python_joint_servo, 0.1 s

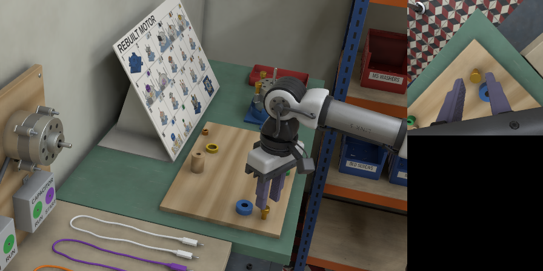R joints -93 98 85 107 81 92 24, 612 306 65, 0 0 -100, 61 79 0, 30. Torso joints 589. Camera 635 1193 737, 11 -84 -53, -98 -18 8
arm.servo_j([-1.626, 1.703, 1.490, 1.859, 1.421, 1.612, 0.415])
arm.gripper.move(0.030)
torso.move(0.589)

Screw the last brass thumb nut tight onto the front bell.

arm.servo_j([-1.623, 1.687, 1.513, 1.866, 1.443, 1.594, 0.411])
